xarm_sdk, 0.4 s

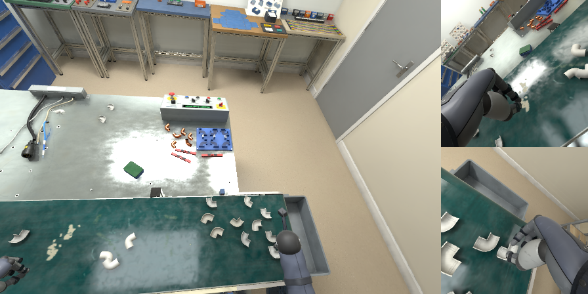R 553 -554 196, 0 22 -98, -7 -97 -22, 4, tips 15 33 124, 15 61 126, 6 43 74, -9 40 66, -22 39 59. L 507 287 291, 6 -2 -100, -99 16 -6, 0, tips 14 -39 124, 18 -50 125, 6 -44 68, -10 -41 61, -22 -40 55. Base. Camera 492 -205 1011, 55 -13 -83, -4 -99 13
right.set_servo_cartesian([552.8, -553.6, 196.1, -167.3, 1.0, -3.7])
right.set_gripper_position(35)
right.move_thumb(15.0, 33.3, 124.0)
right.move_index(15.5, 61.1, 125.6)
right.move_middle(5.9, 43.4, 73.6)
right.move_ring(-9.5, 40.0, 66.0)
right.move_little(-21.7, 39.3, 59.2)
left.set_servo_cartesian([506.7, 287.4, 291.3, -176.3, -0.6, -99.2])
left.set_gripper_position(0)
left.move_thumb(14.0, -38.7, 123.5)
left.move_index(18.4, -49.6, 125.1)
left.move_middle(6.5, -43.8, 68.5)
left.move_ring(-9.9, -41.1, 60.9)
left.move_little(-21.5, -39.7, 55.4)
base.move(0.0, 0.0, 0.0)

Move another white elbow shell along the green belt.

right.set_servo_cartesian([552.7, -553.6, 196.0, -167.3, 1.0, -3.7])
right.set_gripper_position(37)
right.move_thumb(14.9, 33.1, 124.0)
right.move_index(15.3, 61.0, 125.6)
right.move_middle(5.7, 43.5, 73.6)
right.move_ring(-9.5, 40.1, 66.2)
right.move_little(-21.5, 39.2, 59.2)
left.set_servo_cartesian([525.1, 315.7, 298.6, -178.1, -0.1, -98.6])
left.set_gripper_position(79)
left.move_thumb(14.0, -28.3, 123.4)
left.move_index(16.2, -64.9, 126.2)
left.move_middle(6.5, -43.8, 73.7)
left.move_ring(-9.9, -42.0, 64.1)
left.move_little(-20.5, -38.7, 58.4)
